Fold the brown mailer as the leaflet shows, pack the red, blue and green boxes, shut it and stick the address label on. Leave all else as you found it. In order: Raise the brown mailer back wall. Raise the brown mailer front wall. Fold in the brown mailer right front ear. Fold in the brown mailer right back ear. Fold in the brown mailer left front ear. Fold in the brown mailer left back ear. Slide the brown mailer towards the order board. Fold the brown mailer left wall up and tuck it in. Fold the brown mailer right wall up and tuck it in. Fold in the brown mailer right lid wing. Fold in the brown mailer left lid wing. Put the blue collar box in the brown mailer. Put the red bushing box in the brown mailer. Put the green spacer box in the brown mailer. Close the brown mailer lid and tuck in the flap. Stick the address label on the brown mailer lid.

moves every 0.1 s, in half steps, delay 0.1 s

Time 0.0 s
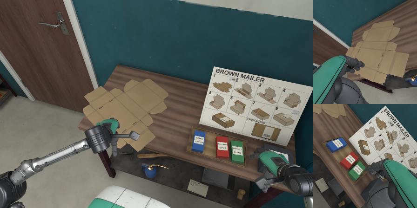C552 R588685320500600500493500600096t515488623i521606624m504606625r487607622l472604602e595671219 L462682350500600501507501400096t515512623i521394624m504394625r487393622l472396602e388665297

hold
R501496498 L501496498
R501488498e510500501 L501486498e502500505
R499476496502500501500e518494502 L499474496502500501500e504496508
R499466496e521482501 L499464496e505486504
R499460496e521468501 L500458494e504474499
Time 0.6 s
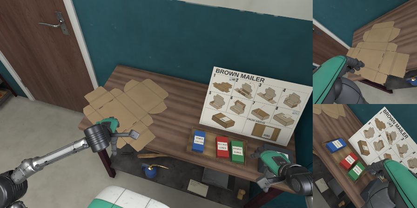C552 R588683320499600500493500600096t515488623i521606624m504606625r487607622l472604602e597671220 L462680350500600501507501400096t515512623i521394624m504394625r487393622l472396602e388664298

R501454498e520458503 L501452496e506466496
R501444498e520454503 L501446498e508462494
R501442498e518454504 L500444500500500500500e510462495
R500448500e516456504 L500448500e507462492
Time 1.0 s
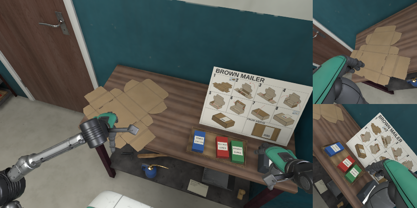C552 R588673319499600501493499600096t515488623i521606624m504606625r487607622l472604602e601663220 L462670349500600502507502400096t515512623i521394624m504394625r487393622l472396602e390658297

R500456500e513456500 L500456500e506462489
R498460499e511458498 L500462500e504462489
R500458500503500499500e511458498 L500458500e504462489
R500456500e513456500 L500456500e506460489
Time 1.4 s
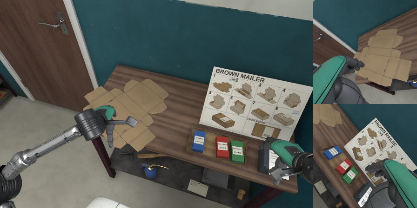C552 R588663319499600501493499600096t515488623i521606624m504606625r487607622l472604602e603654221 L462660349500600502507502400096t515512623i521394624m504394625r487393622l472396602e391650295

R500454500e511452500 L500452500e506458489
R498456499e510452501 L500458500e504460489
R500456500e509454503 L500458500e504460489
R499454502e509456503 L500456500e506460489
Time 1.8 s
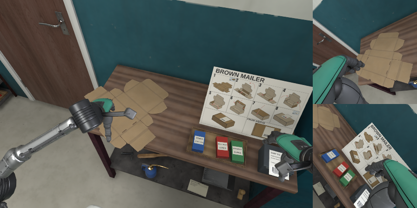C552 R588654319500600502493498600096t515488623i521606624m504606625r487607622l472604602e606645221 L462650349500600502507502400096t515512623i521394624m504394625r487393622l472396602e393641293

R499456502e509456503 L500456500e506460489
R500456500e508456503 L500456500e506460489
R500458500498500499500e508456503 L500458500e506462489
R500458500e507458505 L500458500e507462492
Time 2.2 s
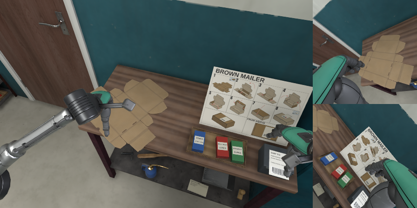C552 R588645319500600502493498600096t515488623i521606624m504606625r487607622l472604602e608636221 L462642349500600501507501400096t515512623i521394624m504394625r487393622l472396602e394633291

R499458502e507460505 L499460502e505464491
R499458502e508462503 L499460502e507464492
R500456500e507460505 L499454502e507462492
R500454500e507458505 L500452500e509462493
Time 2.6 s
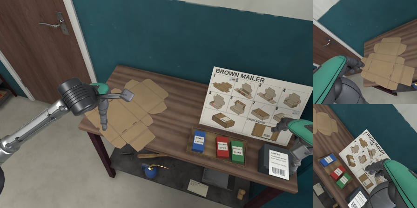C552 R588636319500600501493499600096t515488623i521606624m504606625r487607622l472604602e609627222 L462633349500600501507501400096t515512623i521394624m504394625r487393622l472396602e396625289

R500454500e505458504 L500456500e509462493
R499456502e504460506 L500460500e508466494
R499458502e504464506 L499460502e508468494
R499460502e504464506 L499458502e510468497
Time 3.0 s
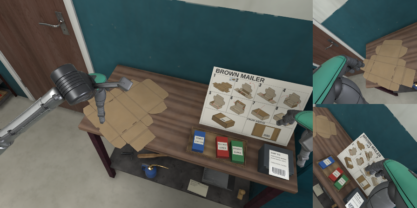C552 R588627319500600501493499600096t515488623i521606624m504606625r487607622l472604602e610619223 L462624349500600501507501400096t515512623i521394624m504394625r487393622l472396602e397618288

R499460502e503460503 L499460502e510468497
R499464502e502458501 L500466500500500500500e508472496
R500472500e503462499 L499474502e507480498
R499482502498500499500e503474499 L499484502e507494505
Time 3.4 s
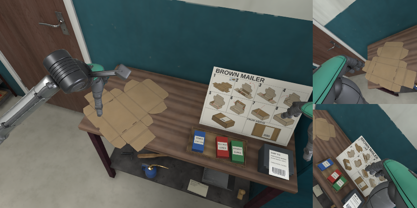C552 R588619320500600500493499600096t515488623i521606624m504606625r487607622l472604602e611611224 L462616350500600501507501400096t515512623i521394624m504394625r487393622l472396602e399611287

Re500486500 L499492502498500499500e509504503
Le507510505
hold
hold
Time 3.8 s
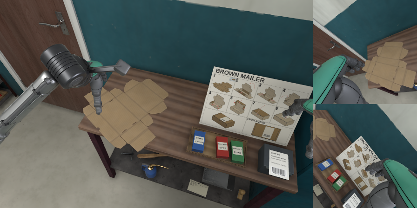C552 R588618320500600500493500600096t515488623i521606624m504606625r487607622l472604602e611608224 L462615350501600500507500400096t515512623i521394624m504394625r487393622l472396602e400612288

L501496498
hold
B502503498
B507510493
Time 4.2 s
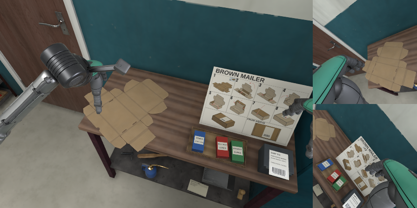C552 R588617320500600500493500600096t515488623i521606624m504606625r487607622l472604602e611608224 L462614350501600500507500400096t515512623i521394624m504394625r487393622l472396602e401611288

B513519487
R492498504500500500500 B519528481
B525535476
B530542471
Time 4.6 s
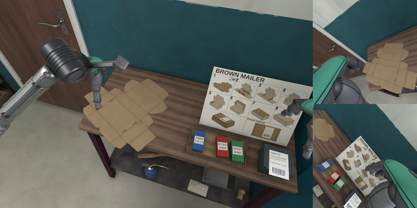C552 R586618320499600500496500600096t515488623i521606624m504606625r487607622l472604602e604608224 L460614354500600501504501400096t515512623i521394624m504394625r487393622l472396602e396611294

B534548467
R499498504 B538553463
B541556461
B542558459
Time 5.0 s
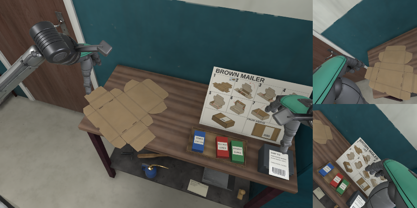C552 R574617323499600500505500600096t515488623i521606624m504606625r487607622l472604602e585608225 L453614369500600500495500400096t515512623i521394624m504394625r487393622l472396602e384611315

B543559459
B543559459
B542557460
B539554462
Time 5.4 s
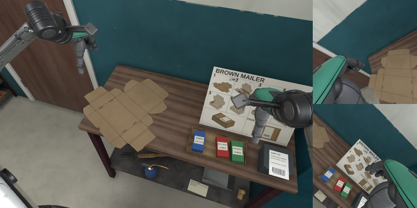C552 R560617329500600500517500599096t515488623i521606624m504606625r487607622l472604602e560608230 L445614388501600500483500401096t515512623i521394624m504394625r487393622l472396602e371611342

B536550465
B532545469
B527538473
B522531478
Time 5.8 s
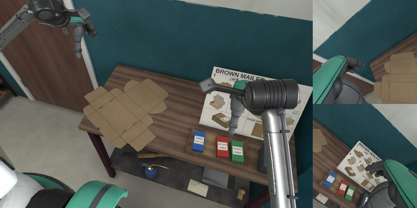C552 R550617335500600500527500596096t515488623i521606624m504606625r487607622l472604602e540608236 L441614406501600500473500404096t515512623i521394624m504394625r487393622l472396602e363611367

B516523484
B510514490
hold
hold
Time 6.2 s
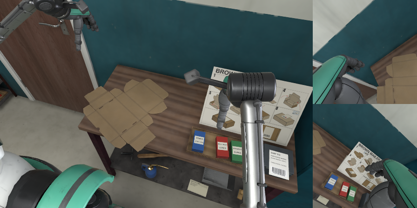C552 R545617339500600500532500595096t515488623i521606624m504606625r487607622l472604602e530608240 L439615414501600500468500405096t515512623i521394624m504394625r487393622l472396602e360611379

hold
hold
hold
hold
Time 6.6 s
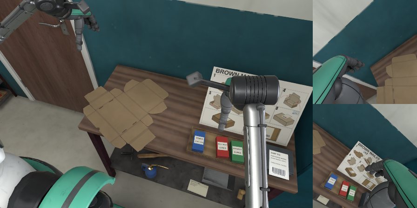C552 R546617337499600500532500595096t515488623i521606624m504606625r487607622l472604602e530608240 L441614413501600500468500405096t515512623i521394624m504394625r487393622l472396602e360611379

hold
hold
hold
hold
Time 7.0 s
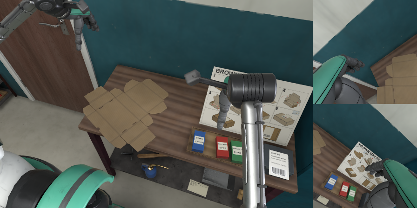C552 R545617338500600500532500595096t515488623i521606624m504606625r487607622l472604602e530608240 L440614414501600500468500405096t515512623i521394624m504394625r487393622l472396602e360611379

L501504504
L504514512498502495500
L509526522494504492500e505534504
L513540534493506489500e507550505
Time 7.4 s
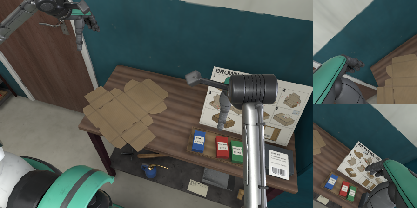C552 R545617338500600500532500595096t515488623i521606624m504606625r487607622l472604602e530608240 L441615414502600500468500405096t515512623i521394624m504394625r487393622l472396602e360612379

L515556546493506485500e509566503
L514574556492506482500e506578500
L507592564490504480500e503586497
L498612571490502480500e500596489
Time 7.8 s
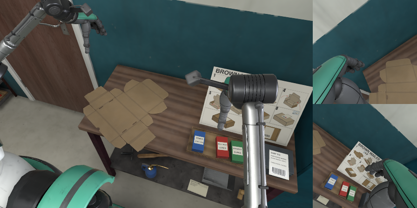C552 R545617338500600500532500595096t515488623i521606624m504606625r487607622l472604602e530607240 L444626423511599494464498407096t515512623i521394624m504394625r487393622l472396602e361624380

L489628572490498481500e499604480
L477644570491494484500e499606472
L464660564492492487500e494606464
L453668553493490489500e490600456
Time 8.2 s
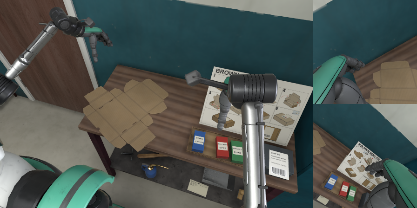C552 R545617338500600500532500595096t515488623i521606624m504606625r487607622l472604602e530608240 L443651437524596486464495407096t515512623i521394624m504394625r487393622l472396602e362645377

L443674539494488494500e488592451
L438670525494488498500e488582449
L436656513496488501500e488572451
L439636504495490502500e488558455
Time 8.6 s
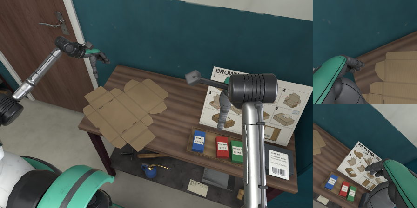C552 R545617338500600500532500595096t515488623i521606624m504606625r487607622l472604602e530607240 L433686446530594483470492405096t515512623i521394624m504394625r487393622l472396602e359663367

L450608497497492503500e489544464
L463576495497494503500e492528474
L479542494e497516484
L491516497499498502500
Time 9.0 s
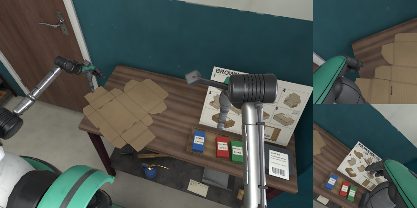C552 R545617338500600500532500595096t515488623i521606624m504606625r487607622l472604602e530608240 L422709446529594481476488404096t515512623i521394624m504394625r487393622l472396602e357673360

hold
hold
hold
Lr500502501
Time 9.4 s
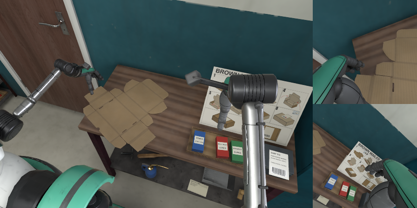C552 R545617338500600500532500595096t515488623i521606624m504606625r487607622l472604602e530608240 L421711446529594481477488403096t515512623i521394624m504394625r487393622l472396602e357673359

Li501500500m501500500r500525500l501510505
Li502500500m502500500r501555484l504540505
Li502500500r502558458l507562483
Lr502536447l506550456
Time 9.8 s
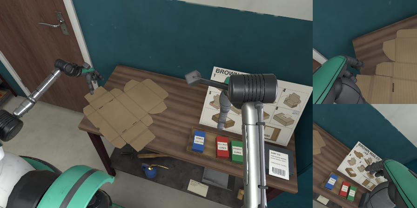C552 R545617338500600500532500595096t515488623i521606624m504606625r487607622l472604602e530608240 L421711446529594481477488403096t515512623i522395624m505394625r488438613l475425609e357673359

Ll503522457
Ll500501478
Lr500499497l500500494
L500500500r500500499l501500498
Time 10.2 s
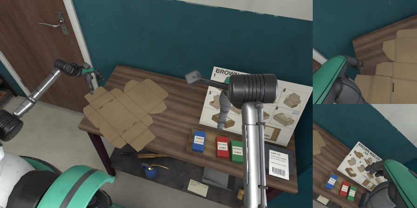C552 R545617338500600500532500595096t515488623i521606624m504606625r487607622l472604602e530608240 L421711446529594481477488403096t515512623i523394624m506394625r490460567l478461563e357673359

R501504503 Ll501500498
R503512510499502502500 Ll501500498
R507524517497506501500 Ll500500498
R509536529495508502500e516522527
R510548538495510502500e521532537
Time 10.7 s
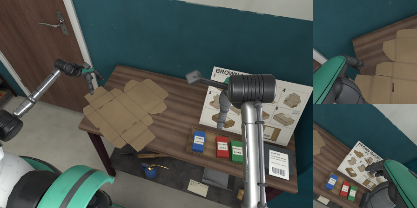C552 R546620339499600499533501594096t515488623i521606624m504606625r487607622l472604602e531608242 L421711446529594481477488403096t515512623i523394624m506394625r490460566l479462561e357673359

R509562546494512504500e522540544 Ll500499499
R508574554494516504500
R504590561494518504500
R497600569494520504500
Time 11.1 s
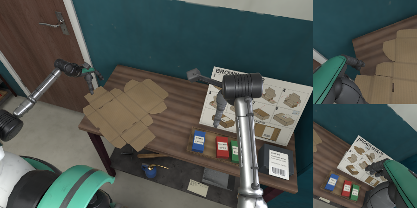C552 R548632348496600495541506591096t515488623i521606624m504606625r487607622l472604602e535616251 L421711446529594481477488403096t515512623i523394624m506394625r490460566l478461560e357673359

R488610574495520502500
R477620577495522502500
R466626577496524501500e495586579
R455638571495520496500e484596575
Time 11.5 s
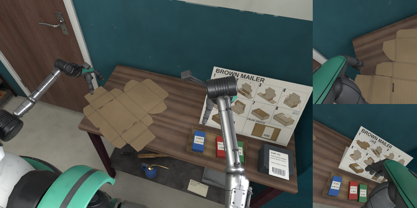C552 R546654363492599492554511584096t515488623i521606624m504606625r487607622l472604602e538629265 L421711446529594481477488403096t515512623i523394624m506394625r490460566l478461559e357673359

R446650561493514489500e472602566
R436656549493510483500e461604556
R423652538497508480500e450608546
R411642530500508481500e437608535
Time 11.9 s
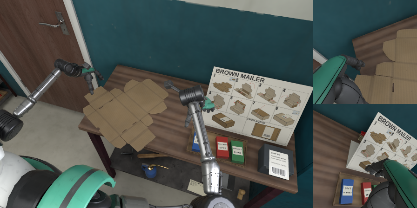C552 R536683375496599488564512576096t515488623i521606624m504606625r487607622l472604602e533649279 L421711446529594481477488403096t515512623i523394624m506394625r490460566l478461559e357673359

R401630522504508482500e427606527
R391616514508508484500e417600517
R383600505511508487500e411594506
R383580501513510488500e404584500
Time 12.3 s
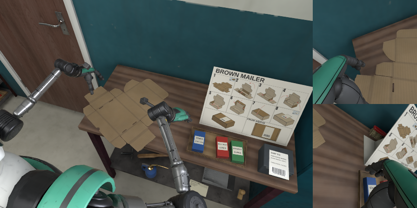C552 R517710381507599490569503572096t515488623i521606624m504606625r487607622l472604602e519670285 L421711446529594481477488403096t515512623i523394624m506394625r490460566l478461559e357674359

R385564495514510490500e402574495
R390548492516510491500e404564489
R396532488515510493500e408552484
R405520485515512495500e411542483
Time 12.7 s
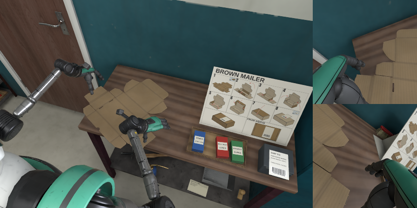C552 R494724381513599498574491567096t515488623i521606624m504606625r487607622l472604602e499686284 L421711446529594481477488403096t515512623i523394624m506394625r490460566l478461559e357673359

R416508487516512497500e418532481
R428504487514510497500e428524483
R440498489511508498500e438516484
R453496489510508497500e449512488
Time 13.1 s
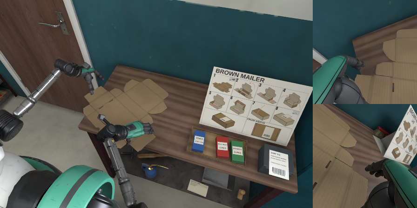C552 R477727378517598508578482559096t515488623i521606624m504606625r487607622l472604602e483693281 L421711446529594481477488403096t515512623i523394624m506394625r490460566l478461559e357674359

R463494491509506499500e461508490
R475496493504504499500e473504492
R486496497502502501500
hold
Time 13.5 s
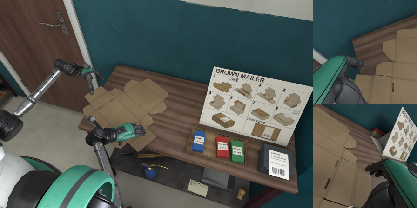C552 R469726377518598512581478555096t515488623i521606624m504606625r487607622l472604602e474695279 L421711446529594481477488403096t515512623i523394624m506394625r490460566l478461559e357674359

hold
hold
hold
Rt502501500i500501500
Rt524515503i501509496m500505499r500501500
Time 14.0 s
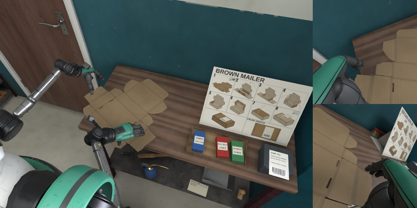C552 R468726377518598512581478554096t515488623i521606624m504606625r487607622l472604602e473694279 L421711446529594481477488403096t515512623i523394624m506394625r490460566l478461559e357673359

Rt552545494i503520490m500517497r499510496l499503498
Rt556573475i505535476m500530490r498521491l496505496
Rt527587457i505531475m500536481r496525487l491512490
Rt492571459i503516484m501527482r496524482l489518483
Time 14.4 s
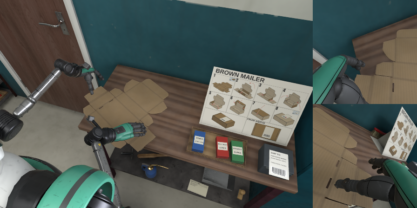C552 R468726377518598512581478554072t577545609i525633608m504632619r486623615l470606601e473694279 L421711446529594481477488403096t515512623i523394624m506394625r490460566l478461559e357673359

Rt479541476i501505494
Rt484516491m500506494r499509491l496507492
Rt489506498l499503496
R504506501t496503499r500503498 L503508503
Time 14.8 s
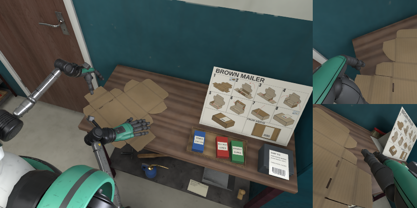C552 R468726377518598512581478554032t560601576i527643597m504653603r483643599l460621588e473694279 L421711446529594481477488403096t515512623i523394624m506394625r490460566l478461559e357673359

R512528508t497503498e525496513 L511534510
R521550518t499501499e546490527 L520558516
R526562522r500501498e543490528 L523572519
R526562522e520492520 L523568519
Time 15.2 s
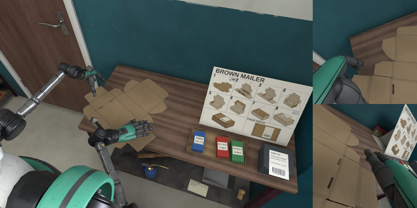C552 R471732379518598512581478554030t556604574i527643597m504654602r483645598l461621587e478694281 L424719448529594481477488404096t515512623i523394624m506394625r490460566l478461559e360673360

R520556516t499500500e506496513 L513554511
R513546511500500500500r500501498 L503540503
R503536503 L497534497
R498528499 L497526497
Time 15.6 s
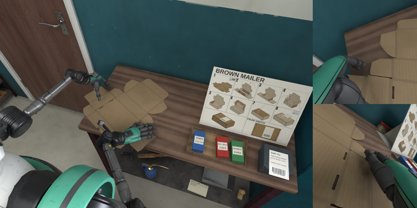C552 R475744382518598512581478554030t555604574i527643597m504654602r483643600l461622587e481692285 L426730450529594481476488404096t515512623i523394624m506394625r490460566l478461559e367671361

R499526497 L499516497
R500524494500498500500 L494508492
R499514485500492500500r500501498 L477506468499502504500
R502508477499486502500r499501498e513504464 L463506450500502506500
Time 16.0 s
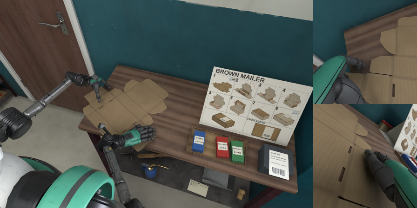C552 R474748382519597513580477555031t555604574i527644597m504655600r483645598l460622587e480693285 L425732449529594482477489403096t515512623i523394624m507392625r490460566l478461559e367671360

R508506477499484502500m500498502 L459506443499504508500
R514506479499484502500m500497503 L465504445499504510500
R517504483497484503500i499500500r498500498 L468504448499504510500m499504501
R517504487497482503500i499500500m500497503r498500498 L471504451499504508500m499505501
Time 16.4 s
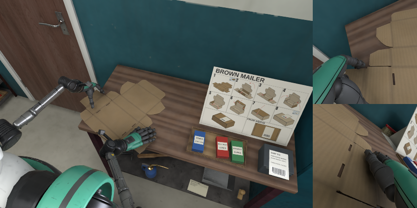C552 R476748378518597515573476564031t555604574i527644596m505655600r484645598l460622587e483693278 L417732439523596484475490404096t515512623i523394624m507391624r490460566l478461559e356679352

R519504488499482504500i500499500r497500498 L471504449497504508500m498505502
R517506487499482504500m499497504r498500497 L472504447499504510500m498505502
R517506489497484503500l499502497 L470506447499504510500
R516504491497484503500i500499501r499499498l500501498 L473506446499504508500m499505501
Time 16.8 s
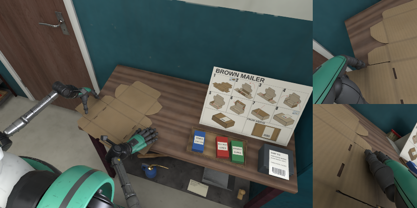C552 R479748376516597518564476573030t555604574i527643596m505655600r482645597l460622587e490691273 L411732429518597485473490404096t515512623i523394624m506392625r490460566l478461559e347683345

R514504490497484503500m498496505r500501498l500502498 L473506446497504508500m499505501
R514504490497482503500r501501500 L473504444497504509500m500505501
R513504492497482503500m499495506r501501501 L475504444499504510500
R513504492497482503500i500499502r501500502l499501498 L475504444499504508500
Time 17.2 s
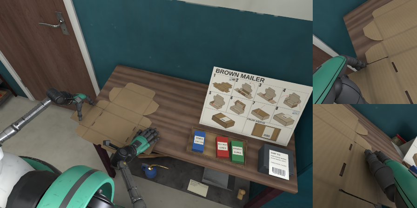C552 R481748374514597519555476580030t555604574i527643596m504655600r482646595l460623585e496689269 L406732419512598485471489405096t515512623i523394624m506395626r490460566l478461559e339685338

R511504493497482503500r501499502l499501498 L478504443499504508500
R509504493497484503500 L480504448499502508500m500502500
Ri500500501r500499501l500501499 L488504468
Rl500502498 L494502487m500501500
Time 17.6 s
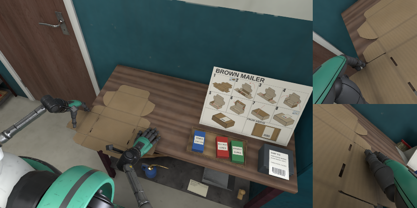C552 R483748373511597521546476586030t555604574i527643597m503654601r483645597l460622586e501686266 L401733409507599487470489405096t515512623i523394624m506396626r490460566l478461559e332685331

Ri499500500l500501498 Lm500501500
Ri499497503m502495505l500501498 Lm500501500
R500496500i500499500 L499494502m500500501
R498472506495502502500m502495506l500502498 L499472508m500500501
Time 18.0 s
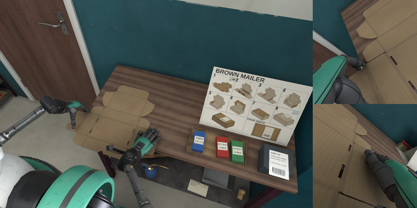C552 R484748373511597521546476586029t555604574i526642598m503654602r482645597l460622587e502685266 L401733408507599486470489405096t515512623i523394624m506395625r490460566l478461559e331685330

R487456506497498501500e514494507 L498454516495498496500
R462464499504486499500i499500500m501499501l500501498e511492498 L500458523488494487500m500499499e503490529
R441490487510472497500i500503496m500503497l499501498 L499476527478488479500
R428506483512466496500m499504496 L501484528475486476500
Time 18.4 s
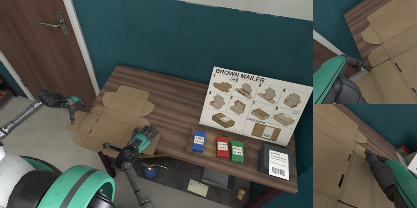C552 R479742373510597523541475588026t555604574i526640601m505650606r482645597l461623586e504684267 L401726411512597481472485405096t515512623i523394624m506395626r490460566l478461559e331684333

R427508484512466496500m499502497l499502498 L501486526473486475500m500499500
R428508487513466498500 L503484529473486475500
R429510490513466498500 L502484530473486475500
R428514493513466498500m500499500l500501499 L500486530475486476500
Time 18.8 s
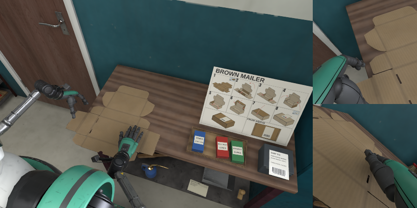C552 R464743371506594534518466592027t555604574i526641600m504651606r482645597l460624585e503684263 L402722416531588465477471407096t515512623i523394624m506393625r490460566l478461559e335683338

R426518499513468498500m500499500e487508508 L499486527475486476500
R425524503511470500500m500504495 L499486527475486476500
R429528509513474500500 L501486528475486476500
R447530511520480497500 L500488530475486476500
